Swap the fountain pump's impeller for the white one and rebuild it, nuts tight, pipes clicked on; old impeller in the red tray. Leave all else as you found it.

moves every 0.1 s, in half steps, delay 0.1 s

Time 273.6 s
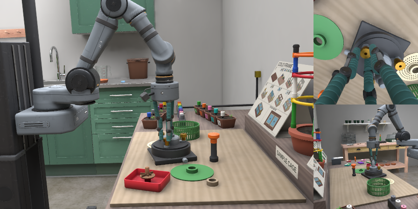C511 R509585539500600500405500530024e470467541

R500500500500610500500
R500500500500608500500
R500500500500610500500
R500500500501610498500
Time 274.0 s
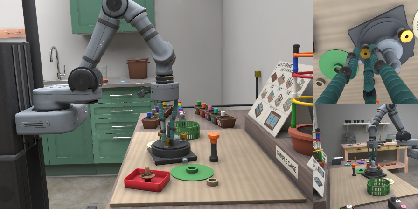C511 R509585539500600500458500591024e471467543

R500500500501610498500
R500500500500610500500
R500500500500608500500
R500500500500610500500
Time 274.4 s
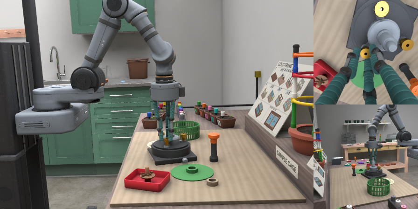C511 R509585539500600500538500592024e471466545

R500500500500610500500
R500500500500610500500
R500500500500608500500
R500500500500608500500
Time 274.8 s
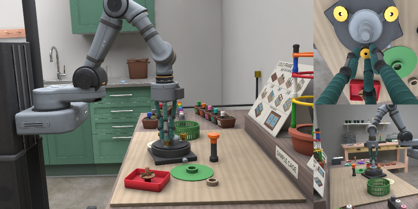C511 R509585539500600500594500534024e472467548

R500500500500610500500
R500500500500610500500
R500500500500610500500
R500500500500610500500
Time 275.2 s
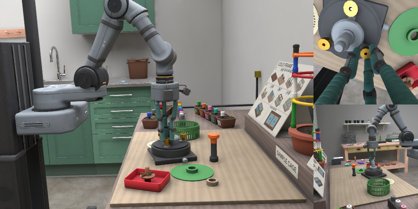C511 R509585539500600500589500454024e472467551

R500500500500610500500
R500500500500608500500
R500500500500602500510
R500500500500564500506
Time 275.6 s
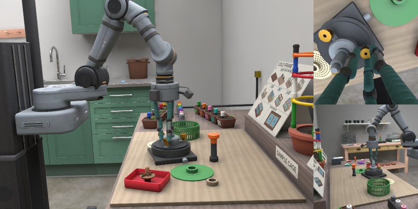C511 R509585539500600500527500404024e472468553

hold
hold
R500500500500492500500
R500500500500454500500
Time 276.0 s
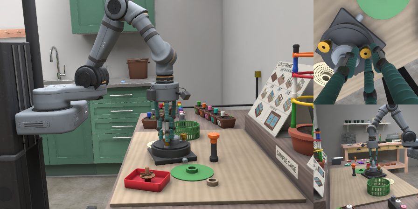C511 R509585539500600500509500400030e472468554

R500500500500414500500
R501500498500394500500
R500500500501390498500
R500500500501390498500
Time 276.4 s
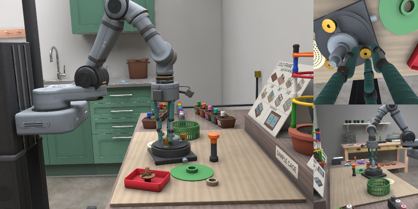C511 R509585539500600500566500425030e472467552

R498500499500392500500
R500500500500392500500
R502500501500392500500
R500500500500392500500
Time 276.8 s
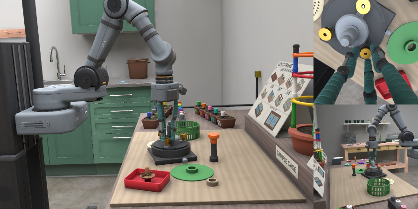C511 R509585539500600500600500498030e472467550

R498500499500392500500
R500500500500392500500
R500500500500392500500
R500500500502392501500
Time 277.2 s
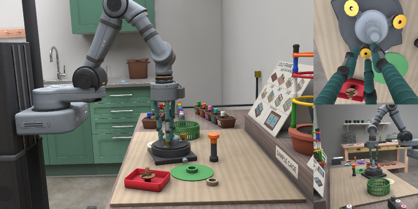C511 R509585539501600499570500571030e471466548

R500498500502392501500
R500498500500392500500
R500500500500390500500
R500500500500392500500
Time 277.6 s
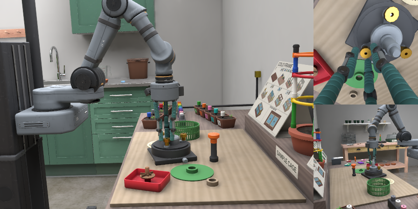C511 R509585539501600500496500600030e471466545

R500500500500392500500
R500500500500392500500
R500500500500392500500
R500500500500392500500
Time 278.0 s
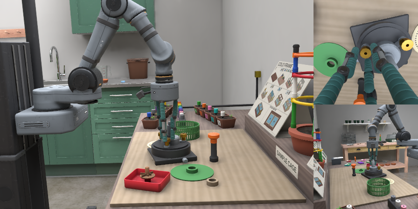C511 R509585539501600500424501565030e470467543

R500500500500392500500
R500500500500392500500
R500500500500390500500
R500500500500390500500
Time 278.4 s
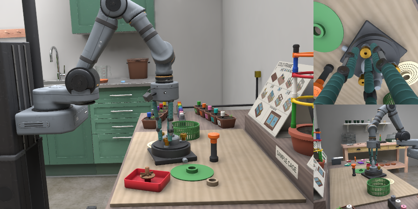C511 R509585539501600500401501489030e470467540

R500500500500392500500
R500500500500392500500
R500500500500398500500
R500498500500422500500
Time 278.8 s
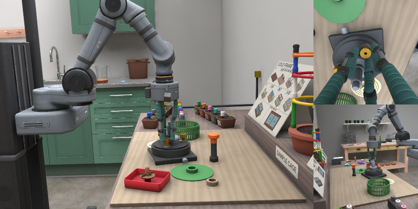C511 R509585539500600500440500420030e469468538

R500500500500452500490
R500502500500476500500
hold
hold
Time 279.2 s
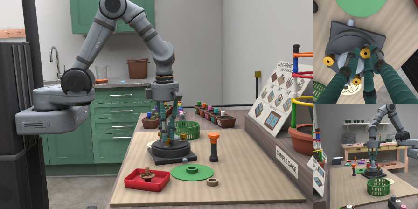C511 R509585539500600500469500405025e469468538

R500502500500544500500
R500502500500588500495
R500502500500604500500
R500502500500606500500
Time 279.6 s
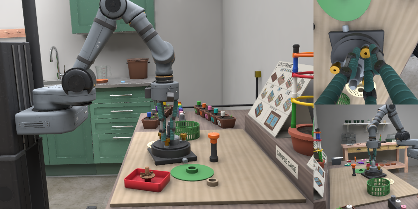C511 R509585539500600500433500425024e469468538

R500502500500606500500
R500502500500606500500
R500502500500604500500
R500502500500606500500
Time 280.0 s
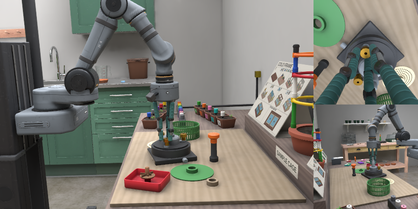C511 R509585539500600500400500495024e470467540

R500502500500606500500
R500502500500604500500
R500502500500604500500
R500502500500606500500
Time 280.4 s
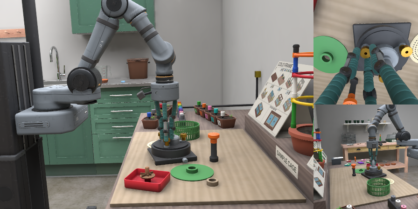C511 R509585539500600500426500567024e471467542

R500500500500604500500
R500500500500604500500
R500500500500604500500
R500500500500602500500
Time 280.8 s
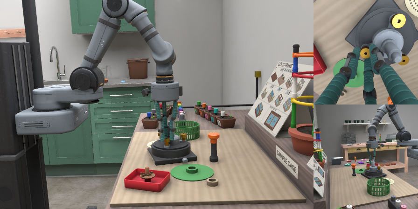C511 R509585539500600500495500600024e471467544

R500500500500604500500
R500500500500604500500
R500500500500604500500
R500500500500604500500
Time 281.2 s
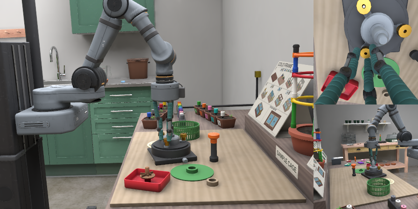C511 R509585539500600500567500574024e472467546

R500500500500604500500
R500500500500604500500
R500500500500604500500
R500500500500604500500
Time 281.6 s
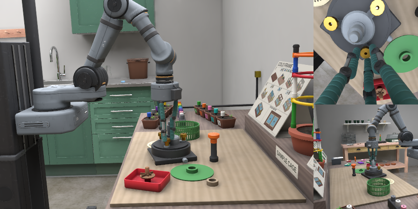C511 R509585539500600500600500505024e472467549

R500500500500604500500
R500500500500604500500
R500500500500604500500
R500500500500604500500
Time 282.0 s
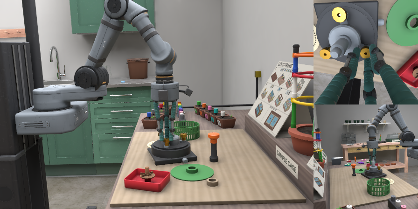C511 R509585539500600500574500433024e472467551

R500500500500604500500
R500500500500598500510
R500500500500562500506
hold
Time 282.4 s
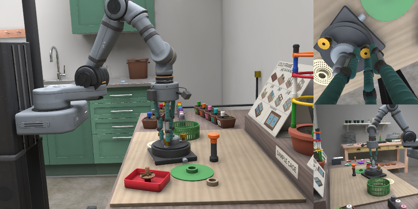C511 R509585539500600500511500401025e472468554

hold
R500500500500492500500
R500500500500454500500
R500500500500412500500
